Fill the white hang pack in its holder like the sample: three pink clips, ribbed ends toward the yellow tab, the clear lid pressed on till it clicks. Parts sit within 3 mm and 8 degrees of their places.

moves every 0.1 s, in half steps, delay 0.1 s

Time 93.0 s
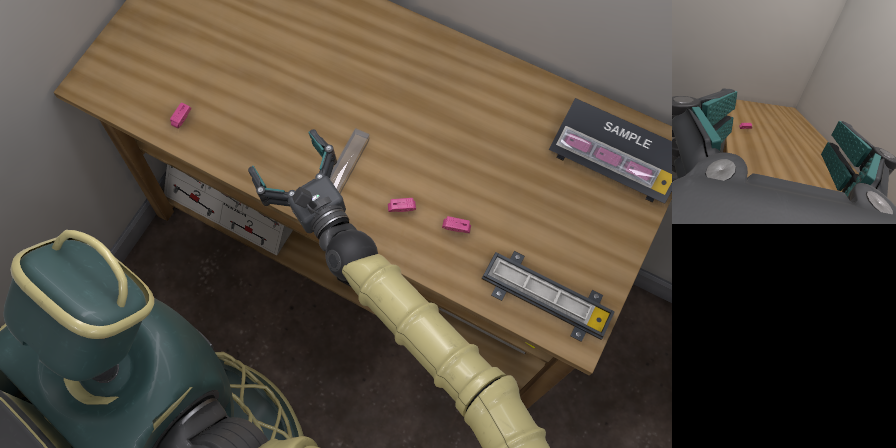C568 R468820412449507586585492551112e561790265

hold
Re502508502
Re510522500
Re513530502
Re513532502
Re513532502
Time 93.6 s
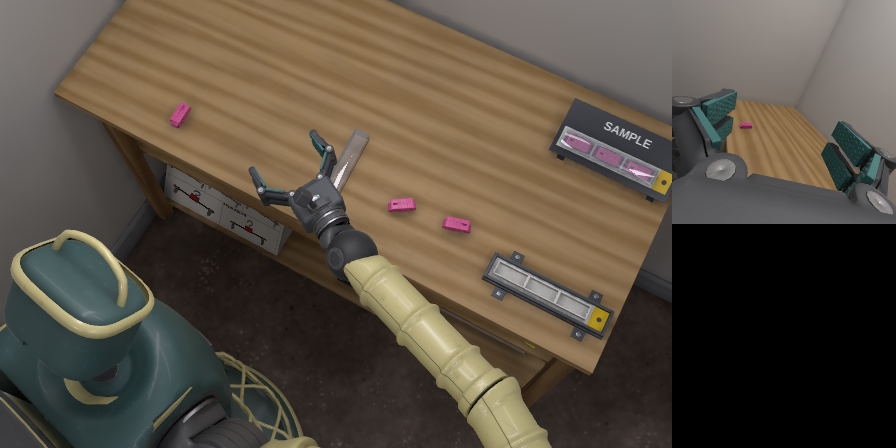C568 R468820412449507586585492551112e563794265

Re511530504
Re511528502
Re511530502
Re511530502
Re509528504
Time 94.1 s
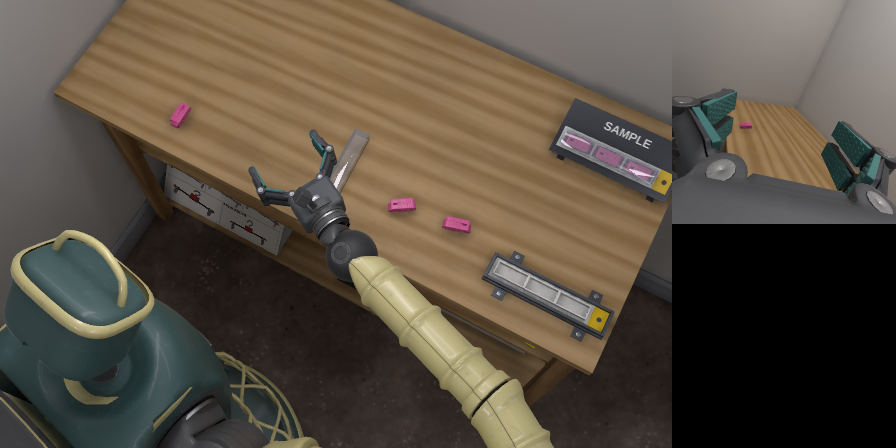C568 R468820412449507586585492551112e566801266

R495502503500500500460e508524511
R480510514500500500460e509518535
R463520528500500500460e510512563
R445532541500500500462e508512594
R432540550e505516617
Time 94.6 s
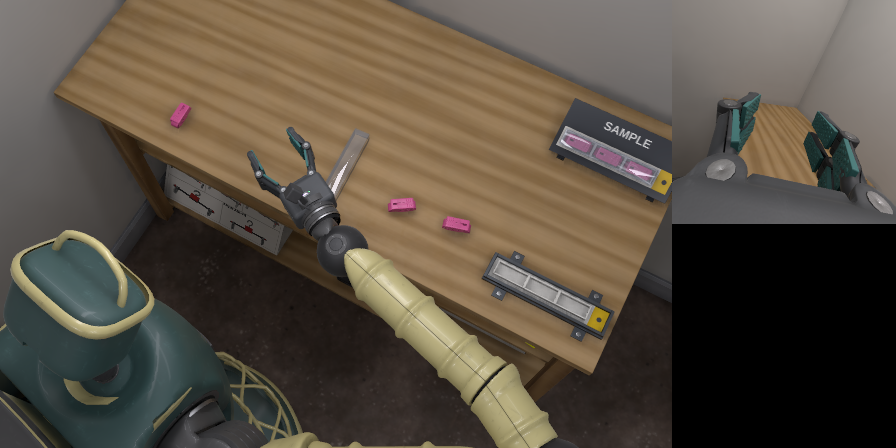C568 R463823416449507586585492551065e568806273

R425544556e500520633
R419546557e491518640
R416548557498506498500
R418546557493514497500
R425540554489524496500
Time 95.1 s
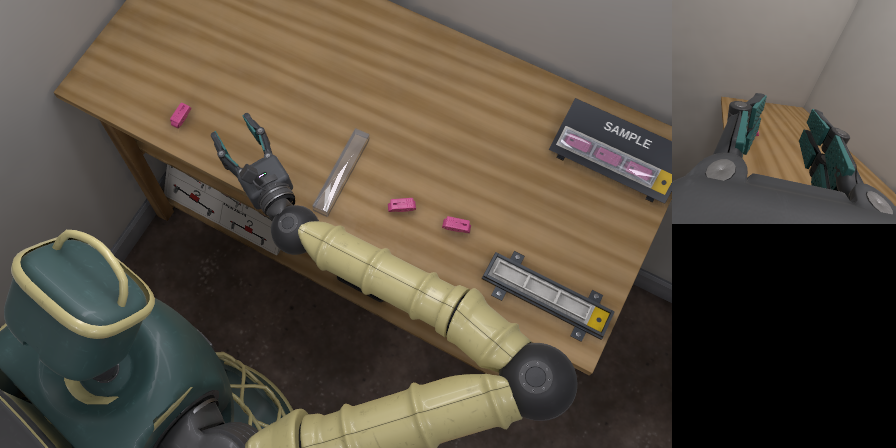C568 R442835432451509587587492549056e566809309

R432536548485532495500
R441530542481536496500
R447528539481536498500
R454526536481536498500
R458524535481536498500
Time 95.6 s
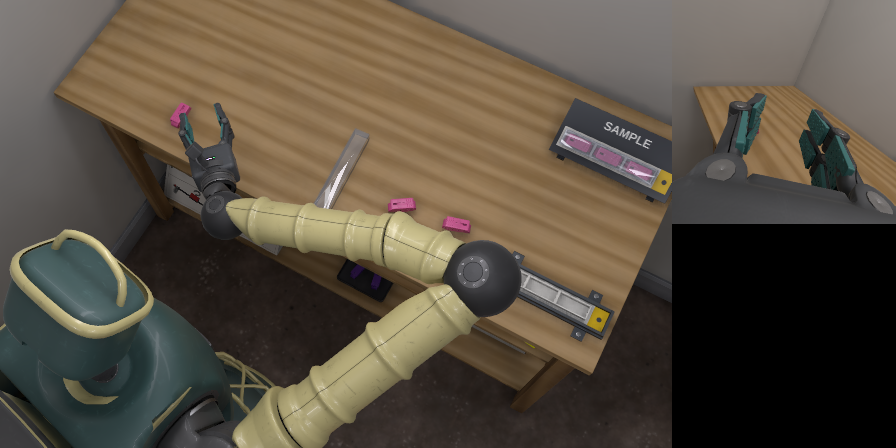C568 R425844444478523595597495524056e546793345

R456522533482536500500
R456522533482538500500e391458589
R460522534482536502500e393468578
R460522534482536503500
R460524534482536503500
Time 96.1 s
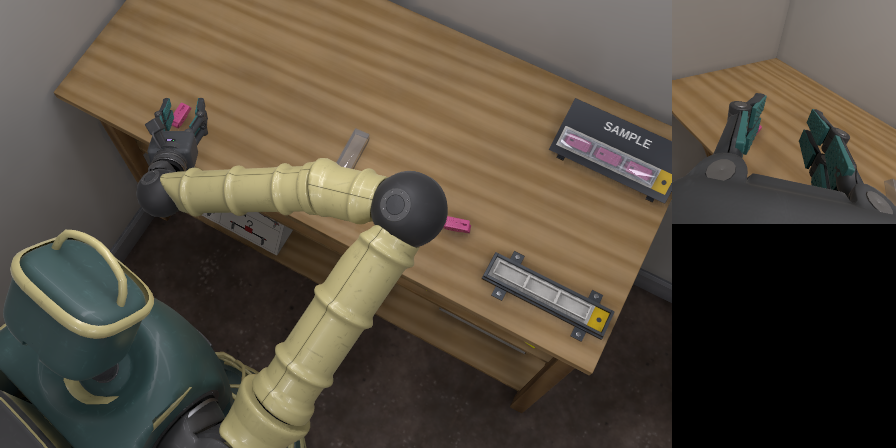C568 R414850453508539592600497493056e519782369

R456528535483536505500
R451530540483536507500
R451534542485534507500
R452532538487528507500
R457530531491520504500
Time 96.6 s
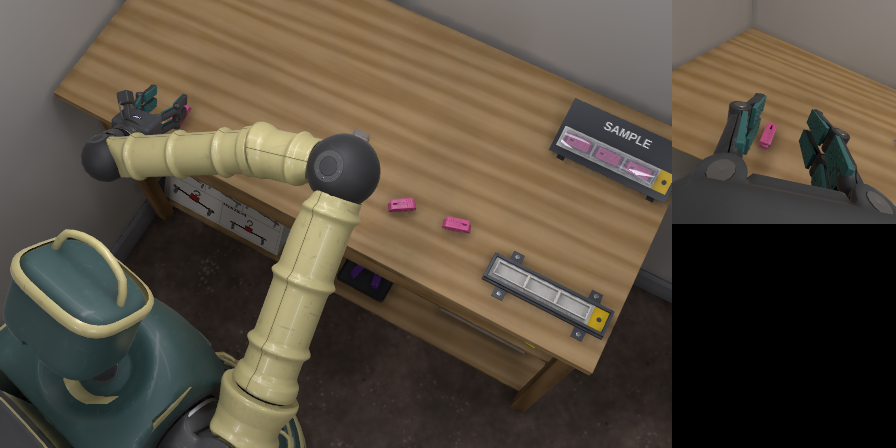C568 R402859464533553578592500462056e494786387

R472524522496512503500
R484516513498506502500
R495506503
hold
R500500500
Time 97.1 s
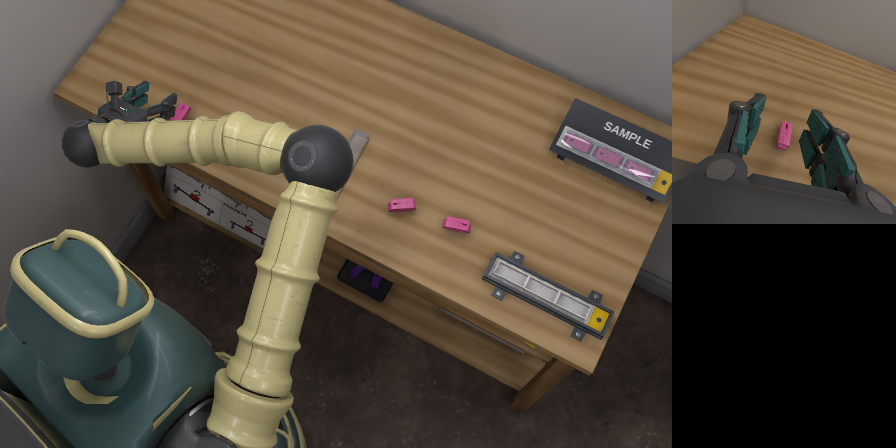C568 R396863468538557573589500454056e483791394

hold
hold
R502502500500500500489
R507512505
R517526513
R529546521
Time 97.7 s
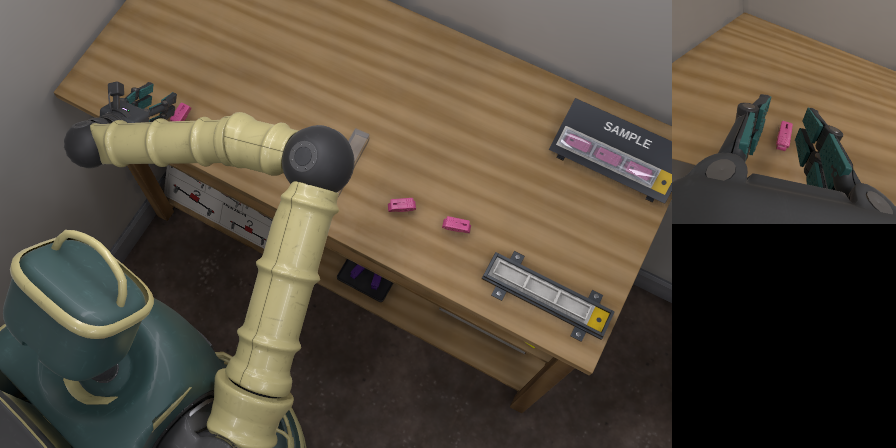C568 R397865469537557573589500454045e484792395

R535560524
R528554519
R518540511
R509524504
R502514502
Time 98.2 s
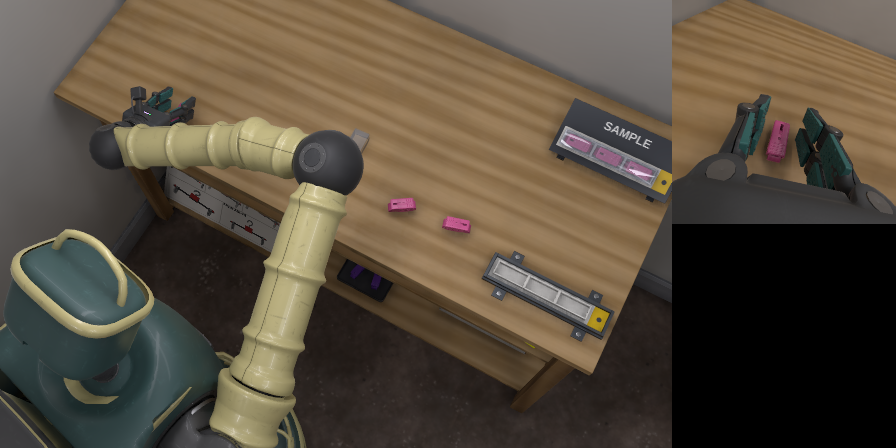C568 R404878473538557573589500454045e487799396

R500508500500502500500
hold
hold
R500500500500500500460
R500500500500500500460
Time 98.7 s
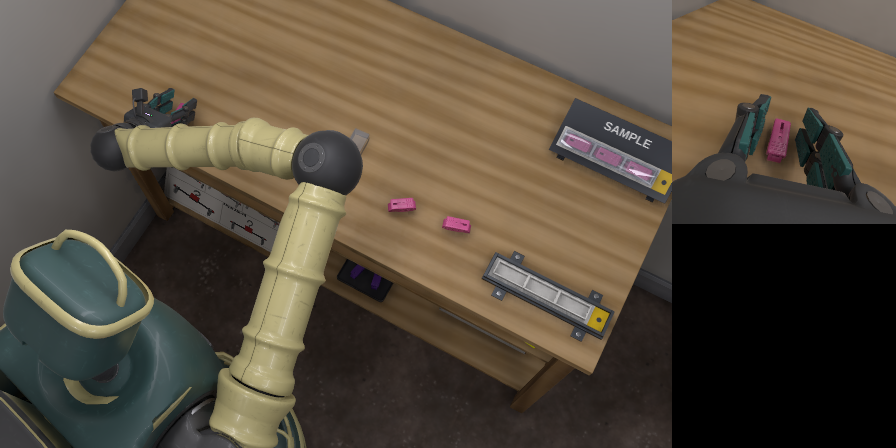C568 R404879474538557573589500454045e487800397

R500500500500500500460
R500500500500500500477
hold
hold
R515486491500498500500
R531472482
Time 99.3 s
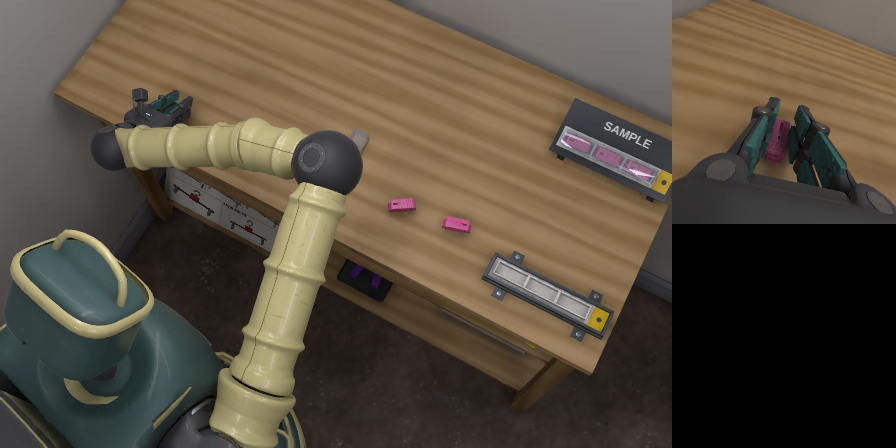C568 R405879474538557573589500454022e487800397

R555468469500496500500
R572472461500494500500e576468450
R583476455500490500500e590468437
R590480452500488500500e600474427
R594484449500486500500
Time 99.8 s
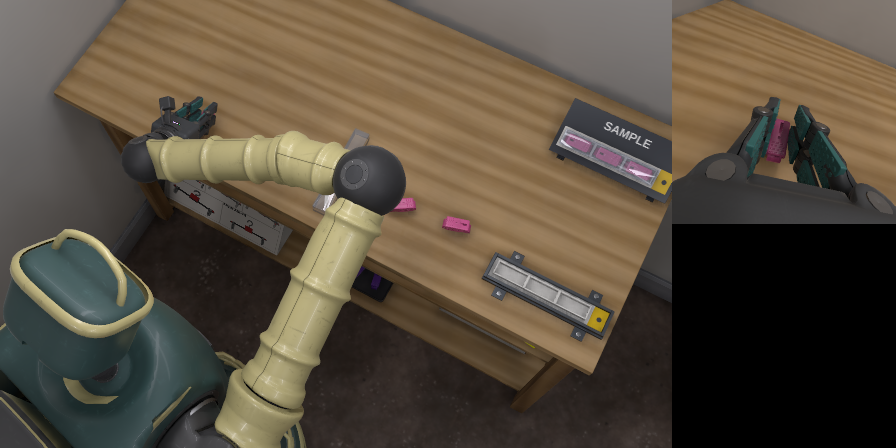C568 R422872464533556576592500460022e504793386

R594486449498484500500
R592486449498484500500
R592488449500482500500
R594490449500480500500
R594490449500478500500
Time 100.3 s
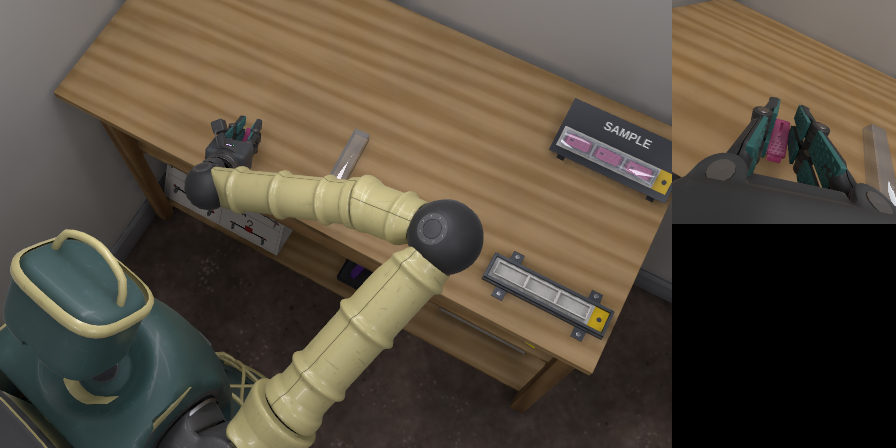C568 R447868450521556580597500475022e533790360

R594490449500478500500
R592492449500478500500
R594492449498476500500
R592492449498474500500
R592492449498474500500
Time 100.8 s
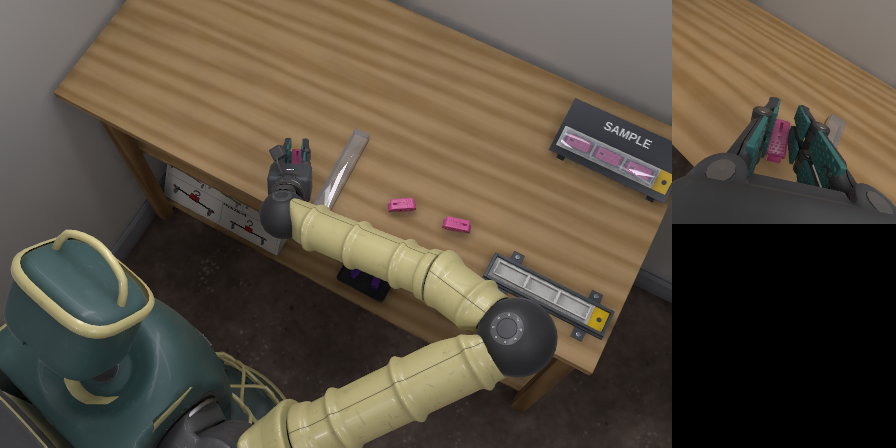C568 R472866436503557582600500496022e557793322

R594494449500474500500
R594494449500474500500
R590496452498474500500
R570496462498478500500e483462403
R550496474498486500500e478458441
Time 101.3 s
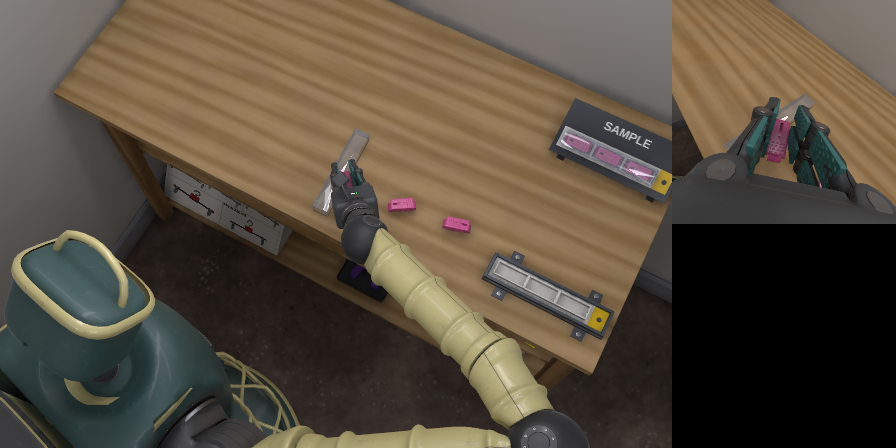C568 R498864421481556581598500522022e563791276

R539498480498490498500e471444465
R537498480498488498500e455418480
R535500481498488498500e435386503
R535498483498490500500
R536498485498492498500e400360542
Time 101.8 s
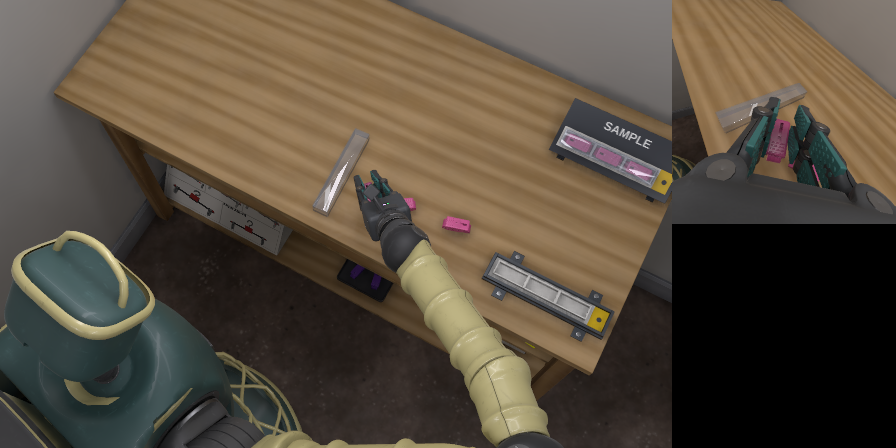C568 R508864415473556578594501533022e548766273

R536496485500492498500e418400537
R535498481500492498500e440432528
R537500480498490500500e454450523
R550500474498486500500e456456525
R574500461498478500500
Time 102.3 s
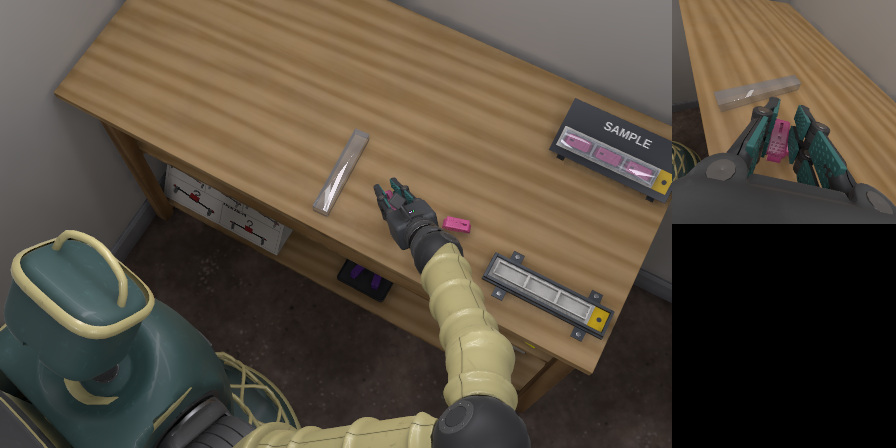C568 R517863411467556576592500540022e535750279

R590496452500474500500
R592500449500474498500
R594500449498474498500
R594500449498474500500
R594500451500474500500
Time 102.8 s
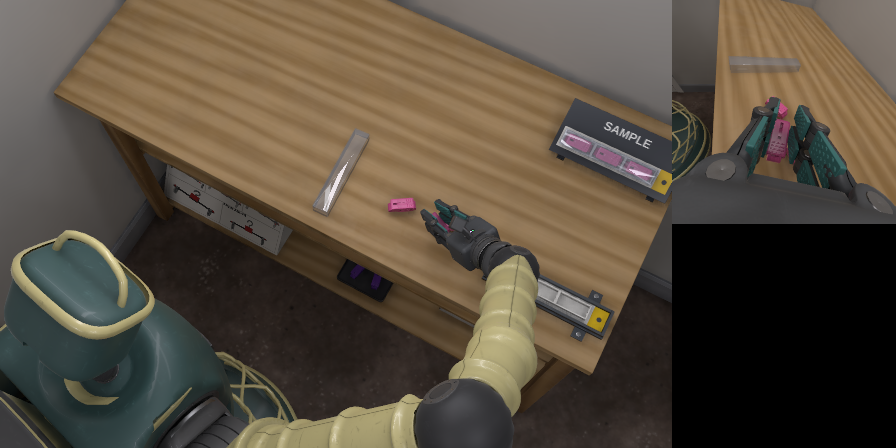C568 R541862397451557566580500560022e529745283

R596502450500476500500
R596502450500478500500
R592502451500478500500
R592502451500478500500
R594504451498480500500
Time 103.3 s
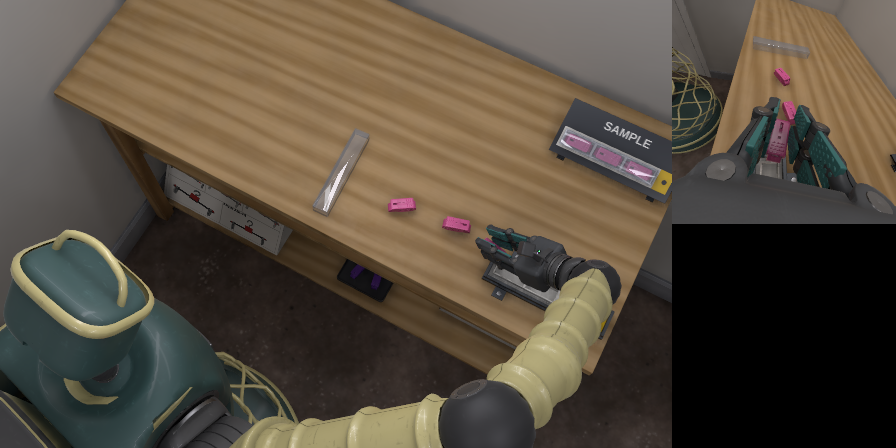C568 R567862383438557554566500576022e537753284

R596504450500482500500
R594504451500484500500
R594506449500486500500
R594510451500488500500
R582512459500490500500
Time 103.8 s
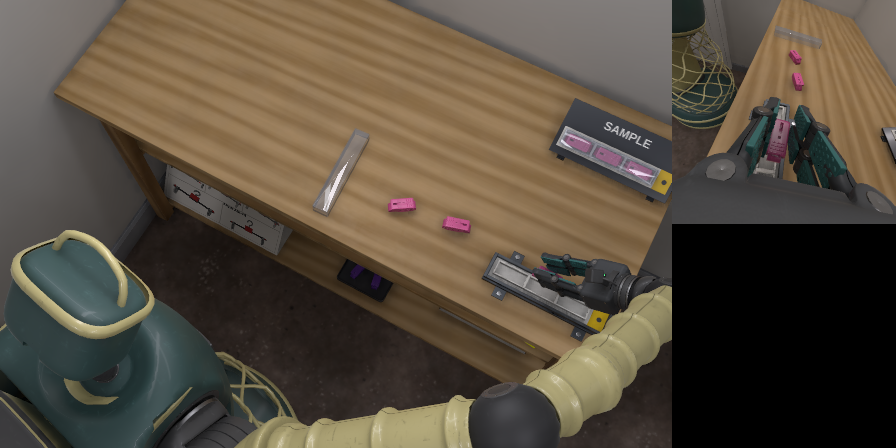C568 R592863368431557544554500584022e547765285

R565516467500494500500
R537522480
R513526495
R500526502
R498518502
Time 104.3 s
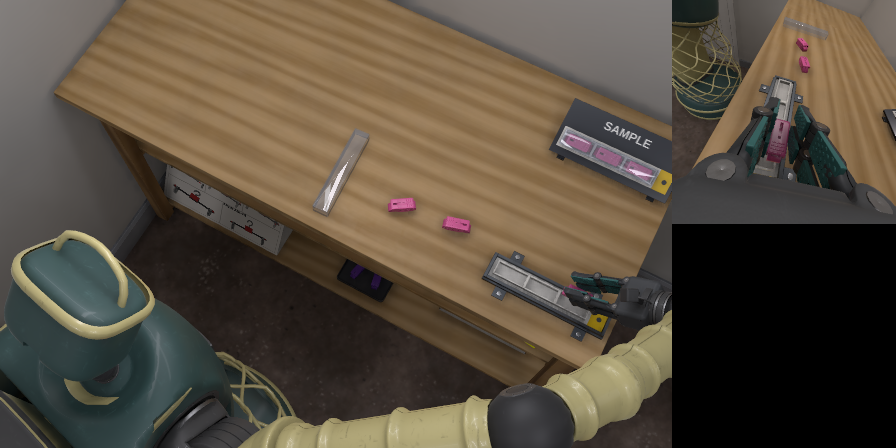C568 R604868362429557541550500586022e554775287

hold
R498502502
R498500502
hold
hold
hold
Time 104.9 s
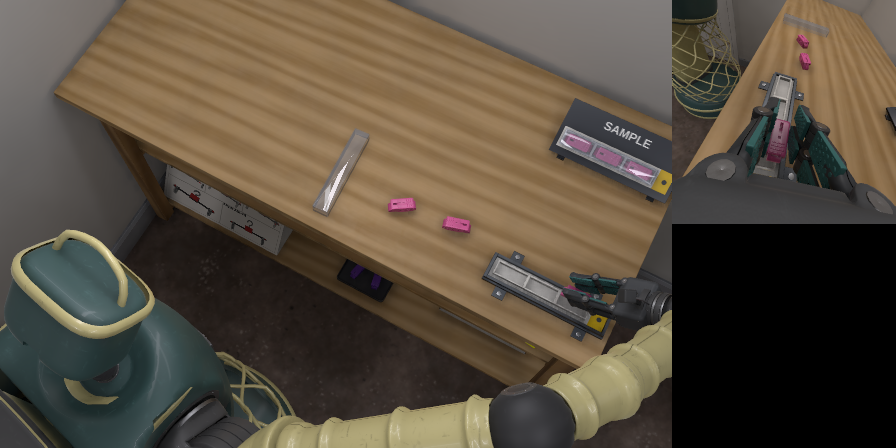C568 R604870362429557541550500586022e555776287

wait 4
R498498500
hold
hold
hold
R496508493500498500500
R493516487502498500500
R496518491
R497516496
R498514500
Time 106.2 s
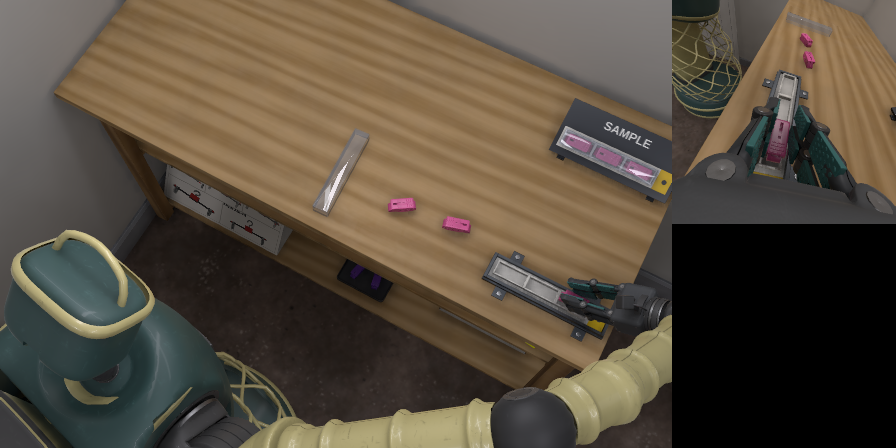C568 R604872360429556541550499587022e556777286

R498514500
R500512500
R498510502
R498506502
hold
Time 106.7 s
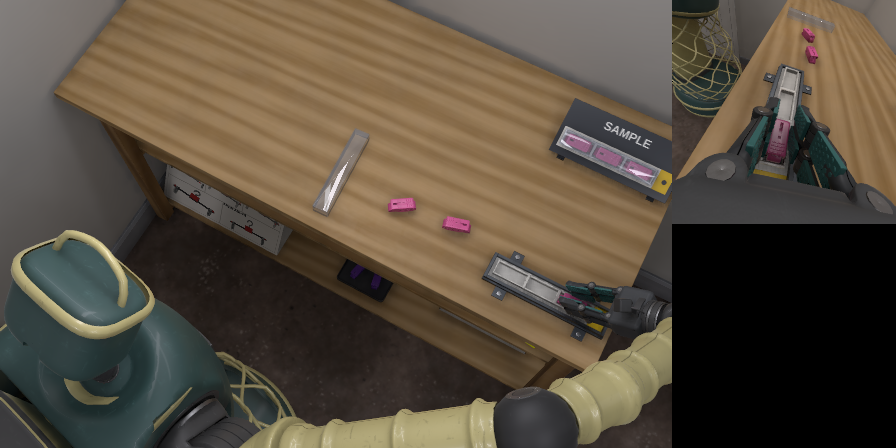C568 R604876360429557541550499587022e557779286

hold
R498500500500500500517
hold
hold
hold
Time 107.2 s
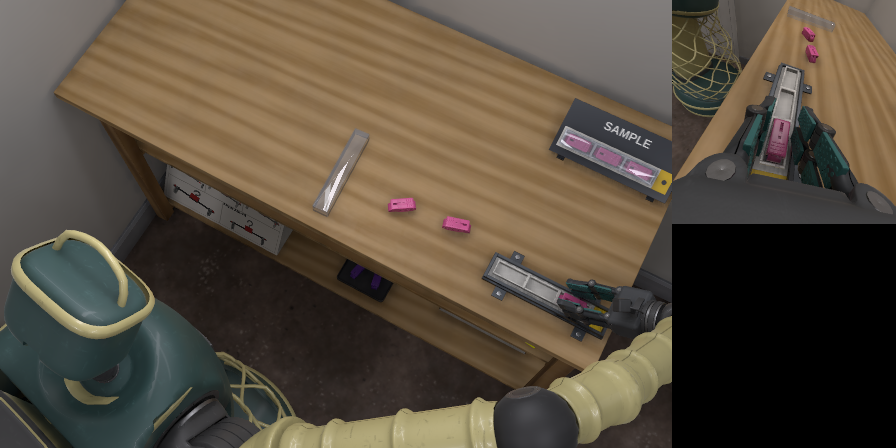C568 R604876360429557541550499587040e557779286

hold
hold
R485482509500504500516
R471468518500508500500
R455464529500518498500
R446474535498528498500
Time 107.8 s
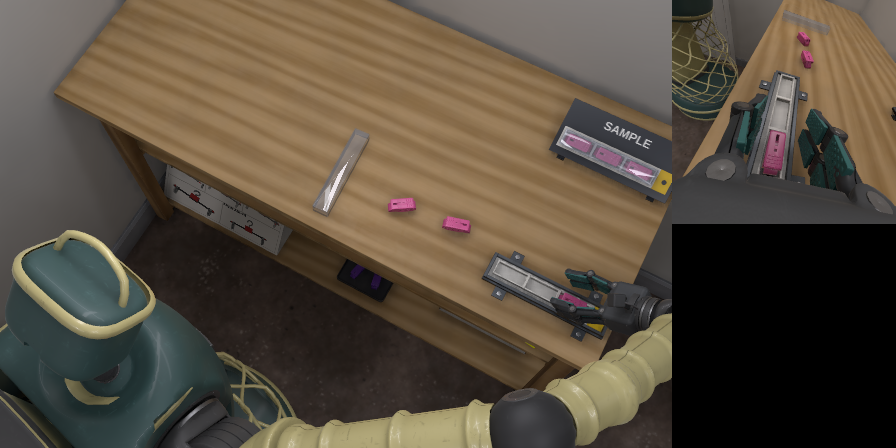C568 R600873363431557545554499584056e555775285

R444482536498534500500
R448486535500538500500
R451490532500538498500
R455492529500538498500
R457494529500540500500
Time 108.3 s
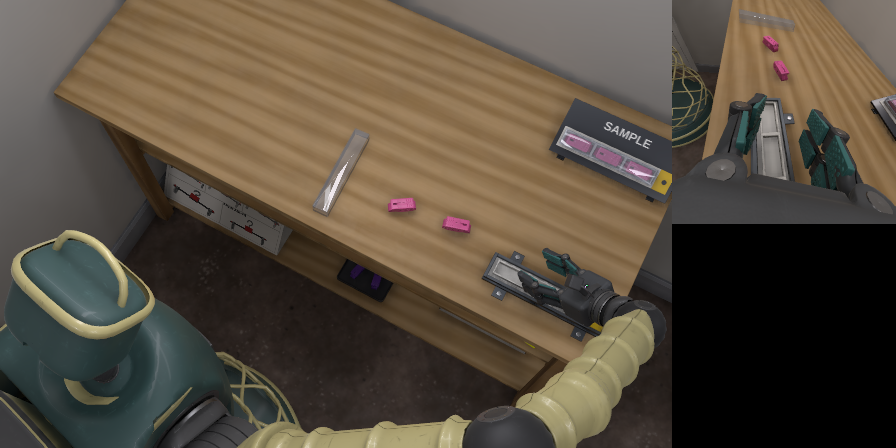C568 R586869372449558564578500563056e545761277

R458494527500540500500
R462494524500538500500
R462496526498538498500e468470474
R464496525498540498500e472476471
R464496523500540498500e480488459
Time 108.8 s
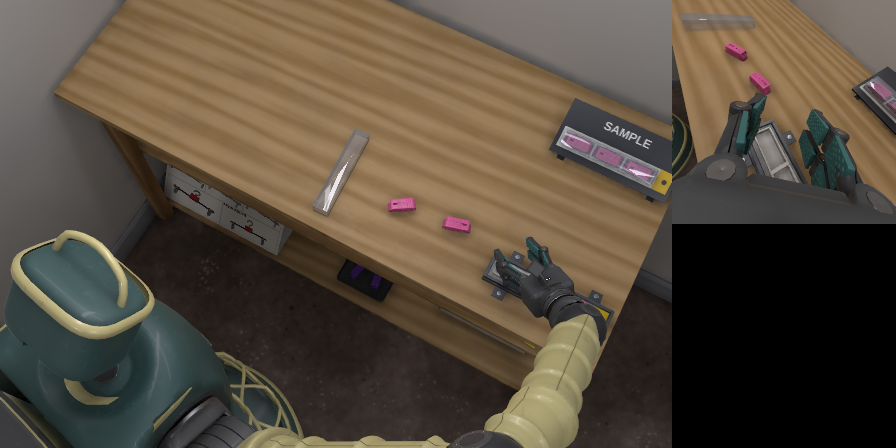C568 R576868380475558578595500531056e536752269

R465498521500538500500e491504447
R467498521500536500500e506520438
R473498518500530500500
R478498513500524500500
R482500512500520500500
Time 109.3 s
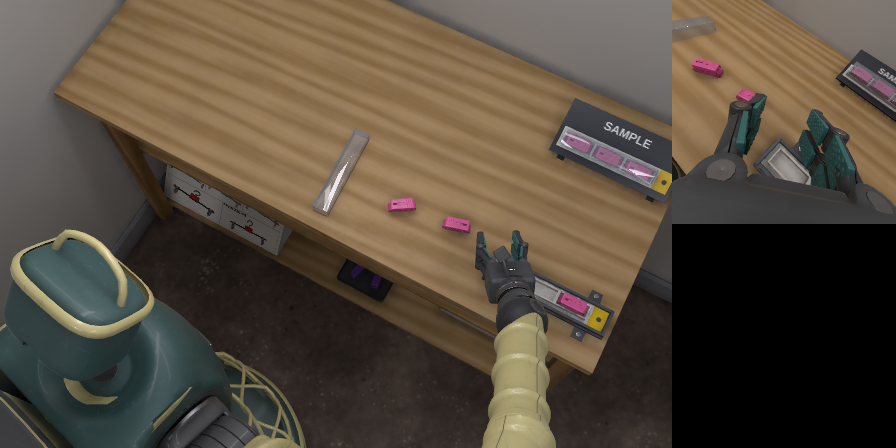C568 R568867385501558581600500499056e535754255

R480500512500520500500
R480500512500520500500e555618418
R482498512500520500500e551614437
R482496514500522500500e544598463
R477496517500526498500
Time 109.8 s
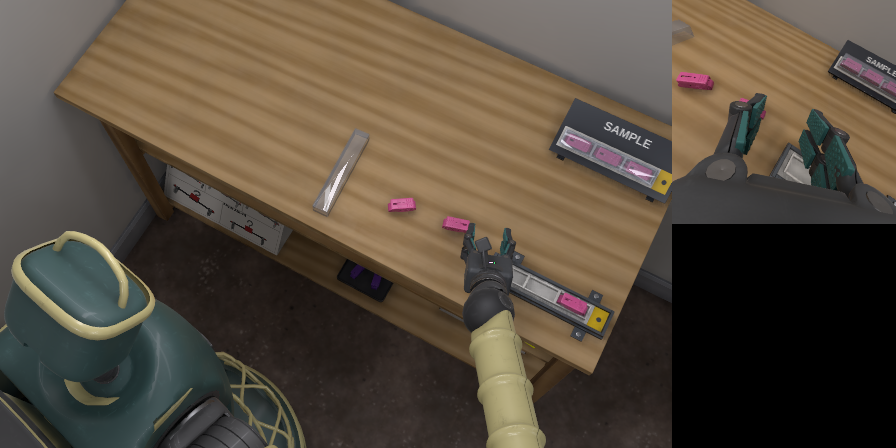C568 R563867389516559579598500480056e547779236

R471498518500532498500
R469500520500538500500
R468498525502538500500
R464498525502538500500
R464500523500538500500
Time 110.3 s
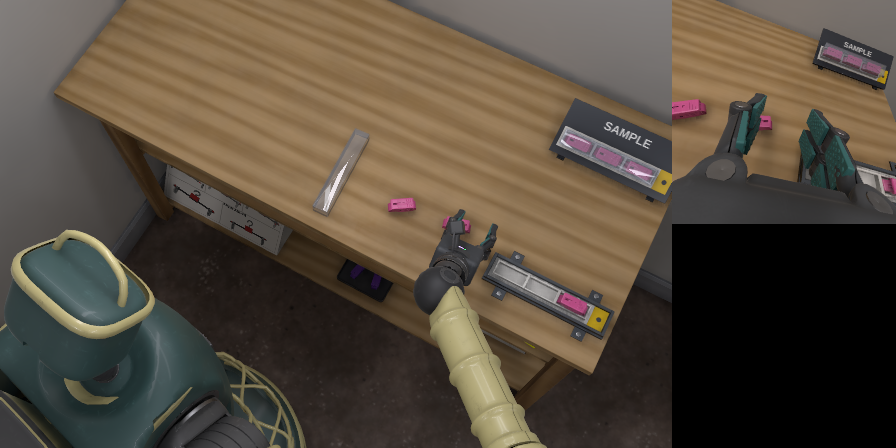C568 R555867394540559570587500450056e556791242

R464502523500538500500
R464502525500538500500
R464500525500538498500
R462500526498538498500
R460502526498540500500
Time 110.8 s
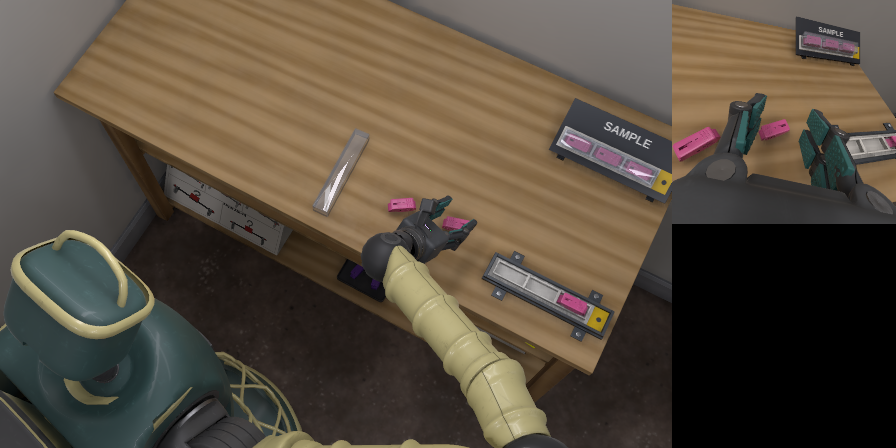C568 R546867400562559552564500423056e557780271

R461504528498540500500
R461504528498538500500
R457504531500538500500
R452504534500538500500
R446506537498540500500
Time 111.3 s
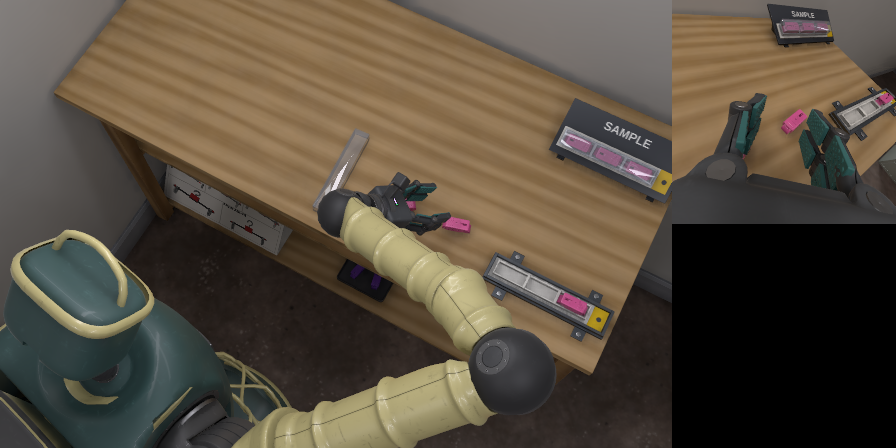C568 R535868408576559527533501405056e550771305

R446506537498536500500
R448508535500528500500
R458508527500518500500
R475508517500510500500
R488506511500504500500
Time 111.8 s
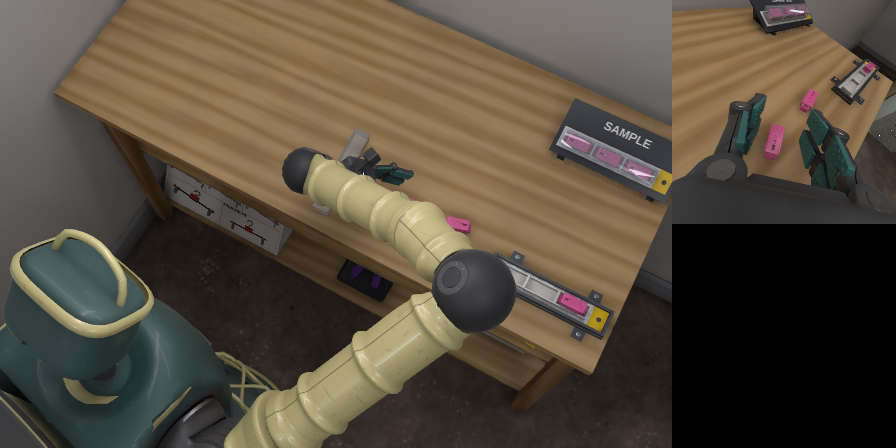C568 R522870416580560506507500400056e539771333

hold
R498500500
hold
R500500500500500500490
R506508499
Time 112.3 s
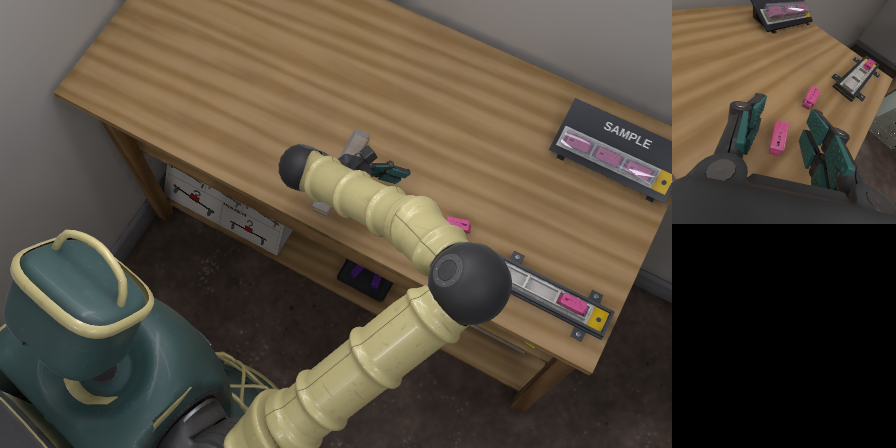C568 R521871417580560505506500400056e538771336

R513522495
R515530495
R514532497
R508528498
R504520499
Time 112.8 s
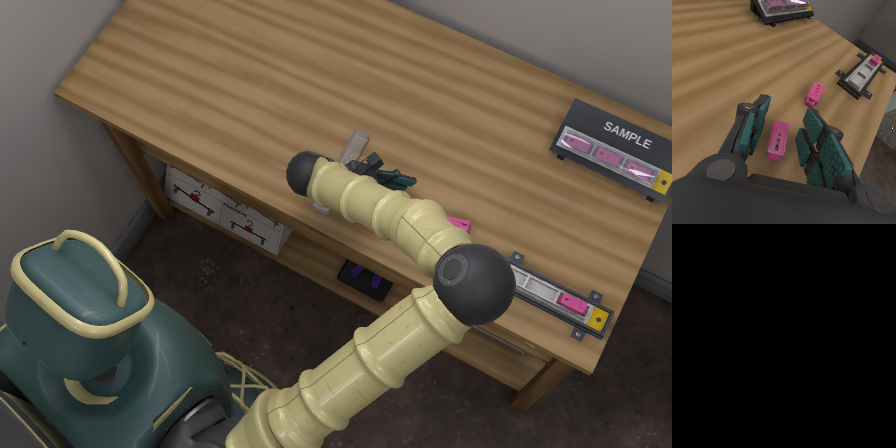C568 R524877416580560505506500400046e540774337

R500510498
hold
hold
R500500502500500500460
R500500502500500500460
